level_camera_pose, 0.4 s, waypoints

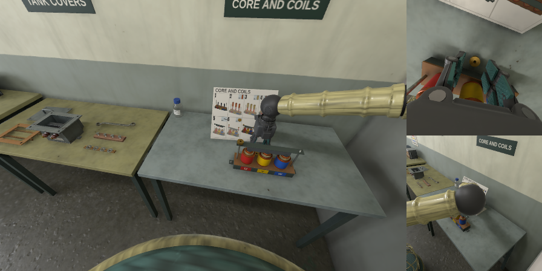R 271 577 539, 0 100 0, 100 0 -9, 47. Base. Camera 643, 0 68 73, 100 0 0
R568644385500600500600500491047 B500500500

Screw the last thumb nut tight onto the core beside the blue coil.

R569655384499600499600500491047
